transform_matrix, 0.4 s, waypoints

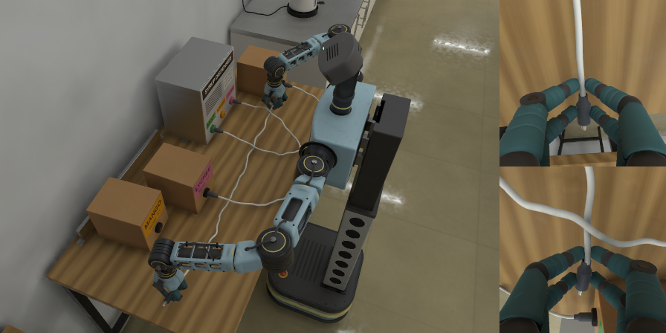R 364 -296 934, 0 -15 -99, 100 0 0, 3, tips 18 -4 129, 19 15 129, -19 15 131, -19 -14 130. L 370 620 913, 1 4 -100, -99 13 -1, 3, tips 19 9 132, 19 -10 132, -19 -12 130, -19 15 130. Base. Camera -49 1010 2118, 24 -60 -76, -93 -38 0
right matrix: 0.004 1.000 0.000 0.364 0.989 -0.004 -0.146 -0.296 -0.146 0.000 -0.989 0.934; gripper: 0.003; thumb: 0.018 -0.004 0.129; index: 0.019 0.015 0.129; middle: -0.019 0.015 0.131; ring: -0.019 -0.014 0.130
left matrix: -0.130 -0.991 0.012 0.370 -0.991 0.130 0.040 0.620 -0.041 -0.006 -0.999 0.913; gripper: 0.003; thumb: 0.019 0.009 0.132; index: 0.019 -0.010 0.132; middle: -0.019 -0.012 0.130; ring: -0.019 0.015 0.130
base: 0.000 0.000 0.000

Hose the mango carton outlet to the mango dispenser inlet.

right matrix: 0.000 1.000 -0.009 0.362 0.942 -0.003 -0.336 -0.306 -0.336 -0.008 -0.942 0.993; gripper: 0.000; thumb: 0.018 0.020 0.113; index: 0.019 -0.021 0.106; middle: -0.019 -0.026 0.102; ring: -0.019 0.024 0.103
left matrix: -0.359 -0.933 0.016 0.383 -0.932 0.359 0.039 0.579 -0.042 -0.001 -0.999 0.925; gripper: 0.000; thumb: 0.019 -0.023 0.111; index: 0.019 0.033 0.098; middle: -0.019 0.026 0.102; ring: -0.019 -0.025 0.103
